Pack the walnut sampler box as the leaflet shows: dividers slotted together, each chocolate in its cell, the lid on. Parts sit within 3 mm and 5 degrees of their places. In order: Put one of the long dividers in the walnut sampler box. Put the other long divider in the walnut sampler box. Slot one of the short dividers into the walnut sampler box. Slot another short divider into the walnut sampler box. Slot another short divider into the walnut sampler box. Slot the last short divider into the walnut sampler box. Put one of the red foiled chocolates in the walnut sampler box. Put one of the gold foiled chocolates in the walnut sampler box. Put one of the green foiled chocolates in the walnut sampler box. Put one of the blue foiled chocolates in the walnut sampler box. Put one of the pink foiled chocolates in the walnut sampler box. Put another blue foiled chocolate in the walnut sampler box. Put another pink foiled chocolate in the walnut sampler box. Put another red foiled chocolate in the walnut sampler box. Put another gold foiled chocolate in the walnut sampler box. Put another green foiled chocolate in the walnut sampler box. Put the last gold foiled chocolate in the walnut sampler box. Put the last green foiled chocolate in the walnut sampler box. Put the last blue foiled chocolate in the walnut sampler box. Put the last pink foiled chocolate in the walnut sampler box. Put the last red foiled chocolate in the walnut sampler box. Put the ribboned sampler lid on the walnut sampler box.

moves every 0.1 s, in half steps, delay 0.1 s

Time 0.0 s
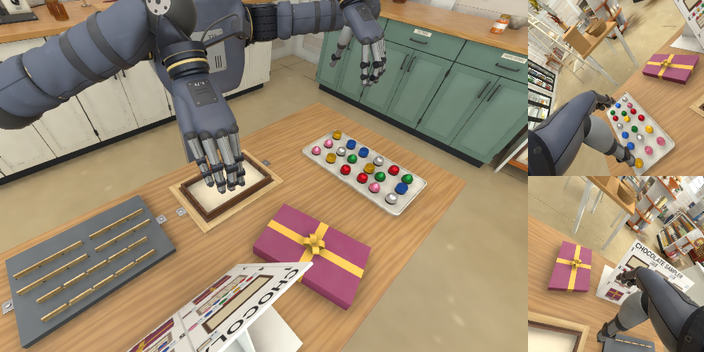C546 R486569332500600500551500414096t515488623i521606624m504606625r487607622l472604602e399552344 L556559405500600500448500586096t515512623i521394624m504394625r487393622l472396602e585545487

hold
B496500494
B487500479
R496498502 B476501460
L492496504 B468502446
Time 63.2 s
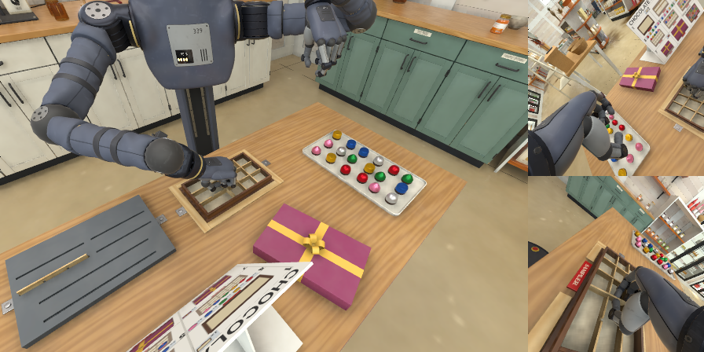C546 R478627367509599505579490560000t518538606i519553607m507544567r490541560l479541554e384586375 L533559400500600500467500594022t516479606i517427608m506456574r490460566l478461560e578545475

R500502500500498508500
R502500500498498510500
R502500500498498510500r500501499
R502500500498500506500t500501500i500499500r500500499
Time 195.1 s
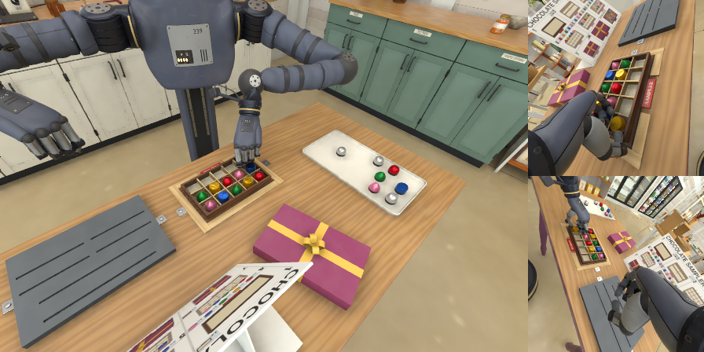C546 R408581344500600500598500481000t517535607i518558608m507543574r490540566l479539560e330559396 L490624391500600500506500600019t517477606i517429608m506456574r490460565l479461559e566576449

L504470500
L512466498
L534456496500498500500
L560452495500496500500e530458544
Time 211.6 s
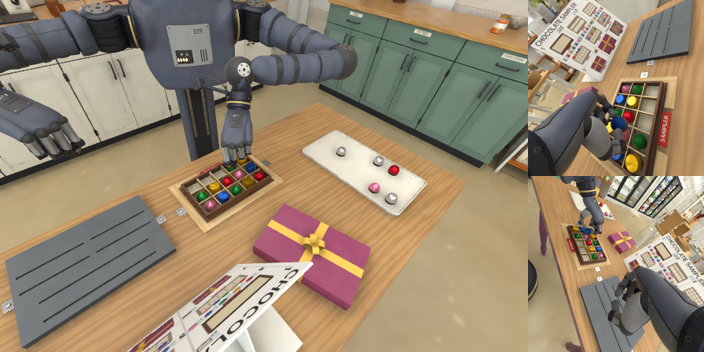C546 R408581344500600500598500481000t517535607i518558608m507543574r490540566l479539560e330559396 L482611377500600500506500600013t517474607i517435608m506456567r490459560l478459554e559566436

L462530504
L484520502
hold
hold
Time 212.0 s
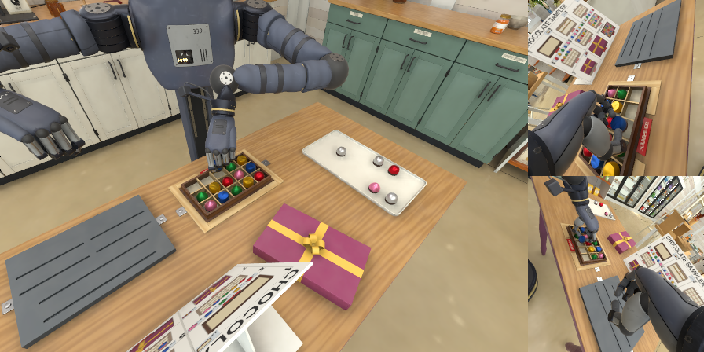C546 R408581344500600500598500481000t517535607i518558608m507543574r490540566l479539560e330559396 L474617377501600500506500600013t517474607i517435608m506456567r490459560l478459554e553570429

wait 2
L502510502
L504520502
L504524502
L502524502
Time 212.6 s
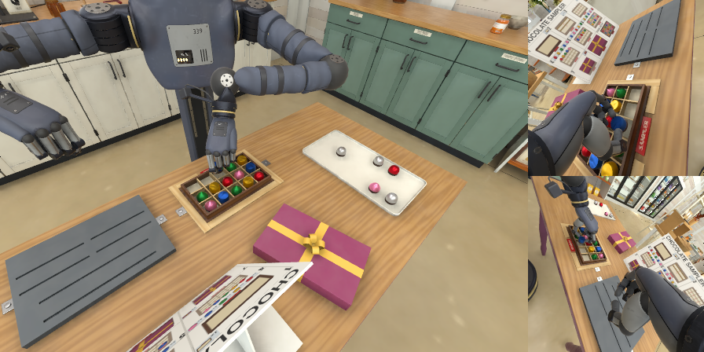C546 R408581344500600500598500481000t517535607i518558608m507543574r490540566l479539560e330559396 L475619377500600500506500600013t517474607i517435608m506456567r490459560l478459554e553572430

L500522500
L500520500i501503499r500499499
L500512500t500499500i500501500r500500499
Lt500501500i500499500r500501500
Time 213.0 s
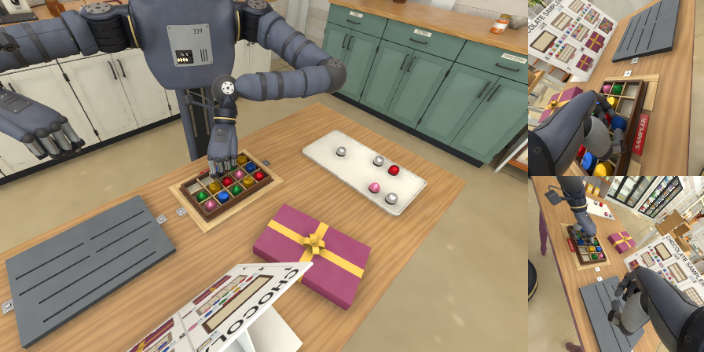C546 R408581344500600500598500481000t517535607i518558608m507543574r490540566l479539560e330559396 L475623377500600500506500600013t517474607i517435608m506456567r490459560l478459554e553574431

L500500500t500503500i500498500r500500501
Lt500505501i500496500
Lt499503500i499495500m500500502r500500502l500500501
Lm500500504r500501503
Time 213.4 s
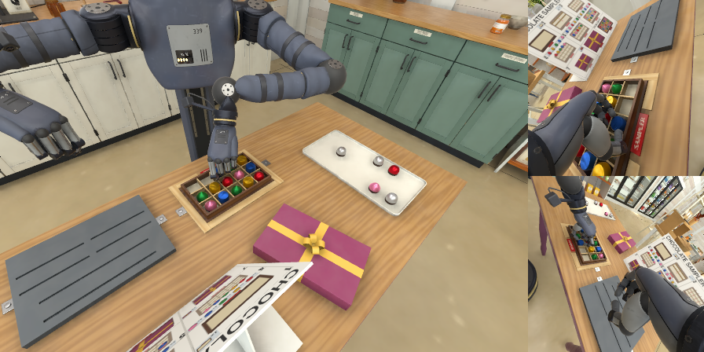C546 R408581344500600500598500481000t517535607i518558608m507543574r490540566l479539560e330559396 L475624377500600500506500600017t517476607i517432608m506456567r490459560l479459554e553575431

Lt500500499m500500506r500501504l500500502
Lr500501503
Lm500500503r500500502l500500502
Li500500499r500500502
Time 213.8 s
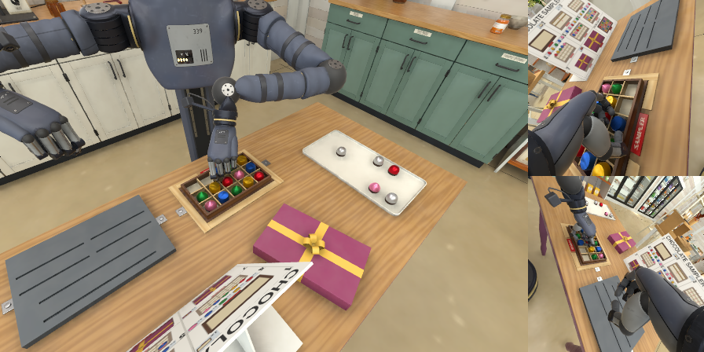C546 R408581344500600500598500481000t517535607i518558608m507543574r490540566l479539560e330559396 L475624377500600500506500600020t517478606i517429608m506457572r490460564l478459556e553575431

Ll500500502
Lm500500501l501502503
L500498500
L500488500l500501501
L500478500t500501500i500498500e506482498
L504470500
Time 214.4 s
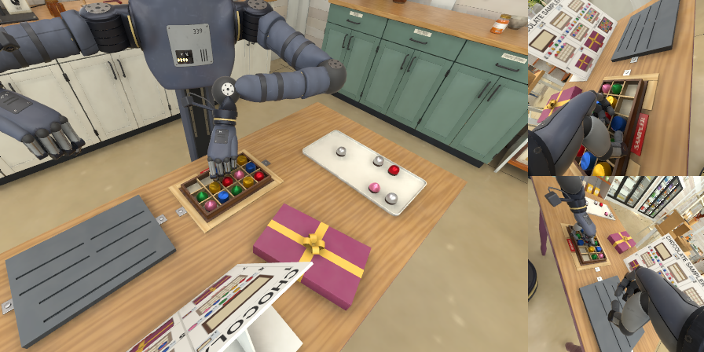C546 R408581344500600500598500481000t517535607i518558608m507543574r490540566l479539560e330559396 L475623377500600500506500600020t517478606i517429607m506457574r490460566l479461559e553574431

L512466500i500499500
L532458498
L554454498
L578468495
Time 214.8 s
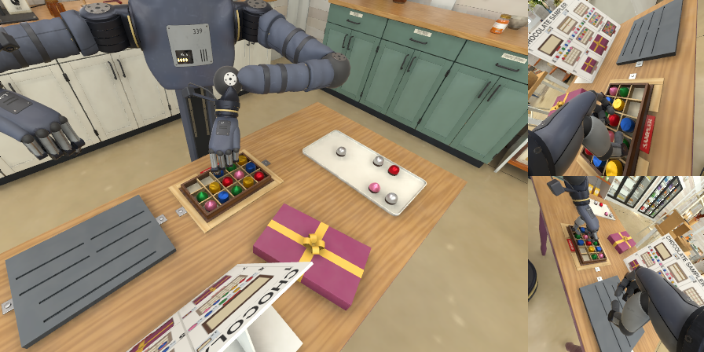C546 R408581344500600500598500481000t517535607i518558608m507543574r490540566l479539560e330559396 L478616377501600500506500600022t517478606i517427607m506457574r490460566l478461559e555570432

L596488495
L606498493e557486578
L608500493e551482578
L608500493
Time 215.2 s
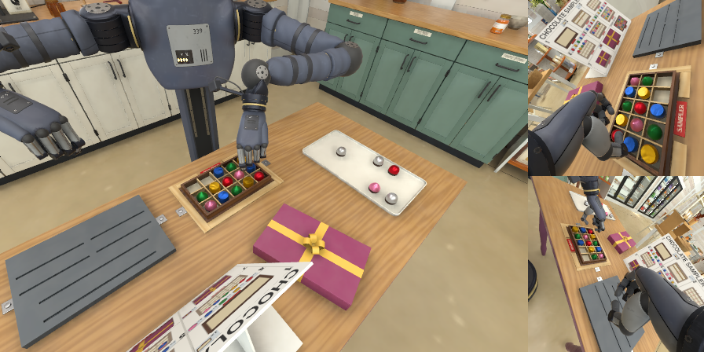C546 R408581344500600500598500481000t517535607i518558608m507543574r490540566l479539560e330559396 L497612376500600500506500600022t517478606i517427607m506457574r490460566l478461559e566566445

L606500493
L606498493
L606500493
L606500493
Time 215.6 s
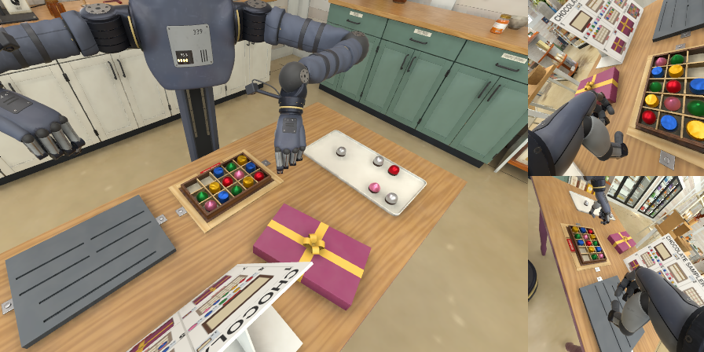C546 R408581344500600500598500481000t517535607i518558608m507543574r490540566l479539560e330559396 L520611374500600500506500600022t517478606i517427607m506457574r490460566l478461559e574564460

L606500491
L606500491e510488538
L606500493500500500500
L606498493
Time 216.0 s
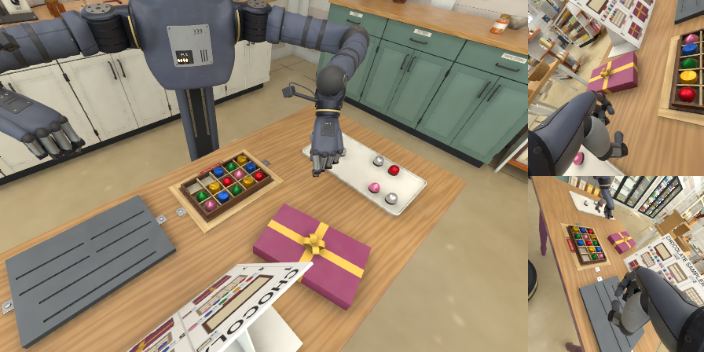C546 R408581344500600500598500481000t517535607i518558608m507543574r490540566l479539560e330559396 L542612372500600500506500600022t517478606i517427607m506457574r490460566l478461559e577562470

L606500493
L606500493
L606502493
L598516493
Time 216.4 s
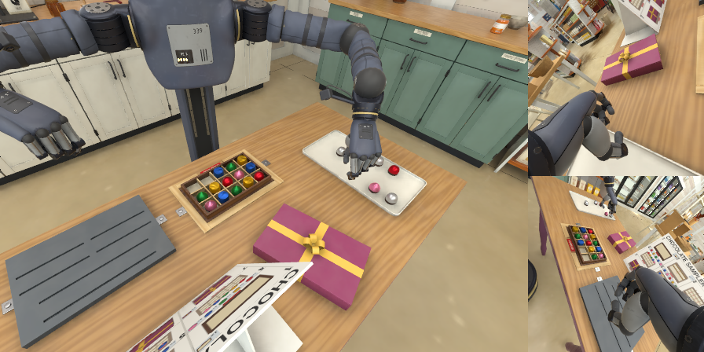C546 R408581344500600500598500481000t517535607i518558608m507543574r490540566l479539560e330559396 L562611371500600500506500600022t517478606i517427607m506457574r490460566l478461559e578562474

L586532495
L560536495
L534532498
L514518500
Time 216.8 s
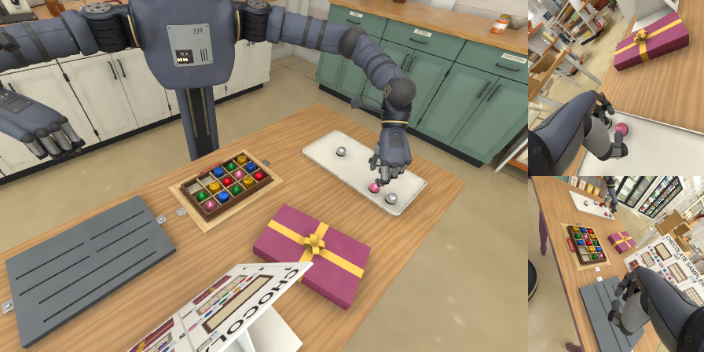C546 R408581344500600500598500481000t517535607i518558608m507543574r490540566l479539560e330559396 L583617370500600500506500600022t517478606i517427607m506457574r490460566l478461559e577565472

L504506500
hold
hold
hold
L500514496e500496492
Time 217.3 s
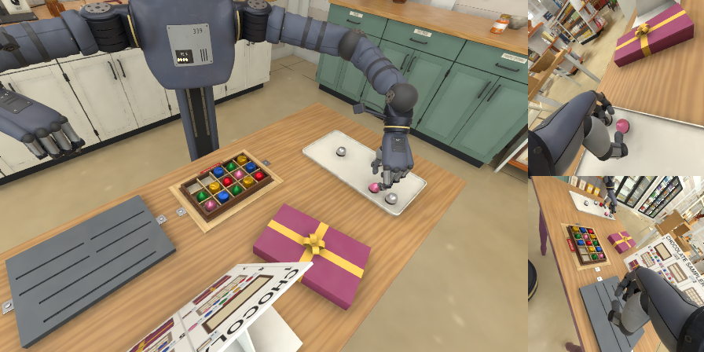C546 R408581344500600500598500481000t517535607i518558608m507543574r490540566l479539560e330559396 L585619370500600500506500600022t517478606i517427607m506457574r490460566l478461559e577566472

L502528494t500496500i500504500e498502490
L500532494t500495500i500505500
L500528496
L500518500i500505500
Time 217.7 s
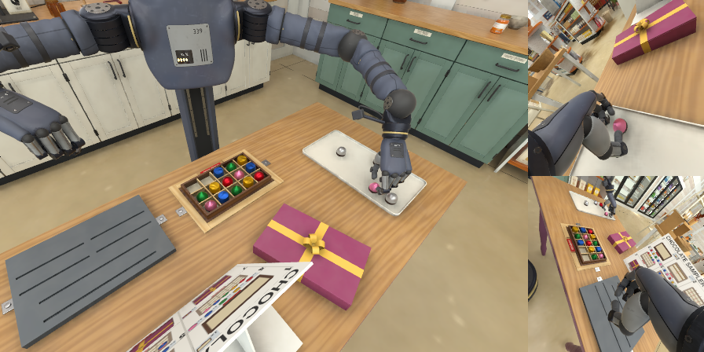C546 R408581344500600500598500481000t517535607i518558608m507543574r490540566l479539560e330559396 L585624369500600500506500600017t517476606i517431607m506457574r490460566l478461559e577566470

Lt500499500i500505500
Lt500498500
Lt500500499i500501499m500500499
Lt500499499i500502499m500500497r500500498l501500498
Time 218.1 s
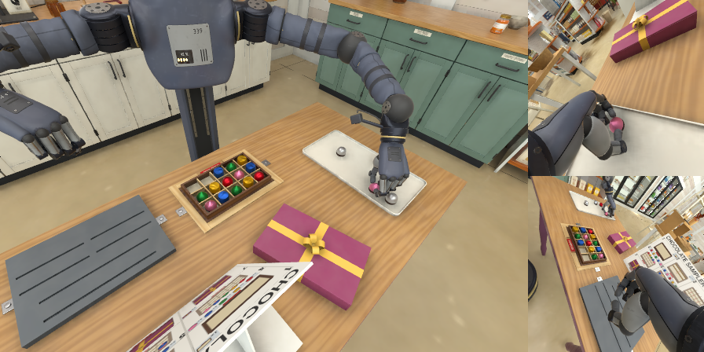C546 R408581344500600500598500481000t517535607i518558608m507543574r490540566l479539560e330559396 L585626368500600500506500600014t517474607i517434608m506457574r490460566l478461559e577567470

Lr500500497
Lt501496499i501504499m500500497l501500497
L500500500m500500497r500500497
L500498500t500497499m500500497r500500497l500500498
